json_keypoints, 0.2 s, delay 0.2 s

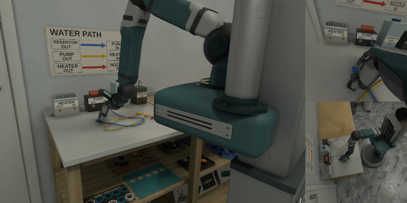R 615 81 11, 28 47 -84, 85 -52 0, 22, tips 17 21 107, 17 73 107, 6 43 74. Base. Camera -191 512 338, 69 -68 -25, -70 -72 2
{"arm": {"points": [581.0, 24.8, 111.6, 597.1, 91.8, 11.2, 632.8, 70.1, 11.1], "thumb": [16.6, 21.1, 106.5], "index": [16.5, 72.8, 107.4], "middle": [6.3, 43.2, 74.1]}, "base": [0.0, 0.0, 0.000]}

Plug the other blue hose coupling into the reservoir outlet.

{"arm": {"points": [582.5, 25.3, 96.4, 598.8, 92.3, -4.0, 634.5, 70.5, -4.0], "thumb": [16.6, 20.9, 106.5], "index": [16.2, 72.8, 107.3], "middle": [6.3, 43.4, 73.4]}}
